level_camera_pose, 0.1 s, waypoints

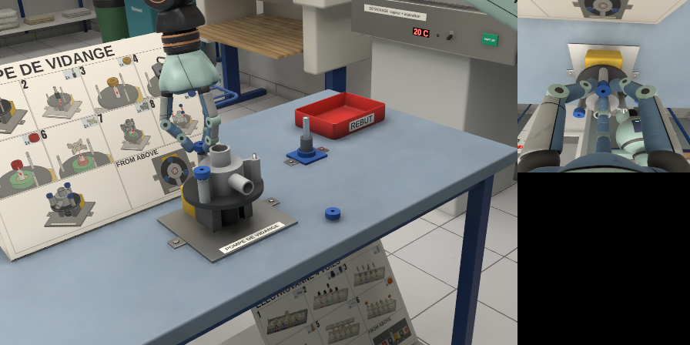R -116 384 905, 10 99 -13, 98 -8 18, 21, tips 0 -19 146, 15 10 146, -17 9 147. Base. Camera 514, -2 44 90, 100 5 0
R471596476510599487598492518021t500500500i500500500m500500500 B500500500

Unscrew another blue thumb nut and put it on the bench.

R471596476509599487577501563005t500507497i492494495m511495495 B499500500
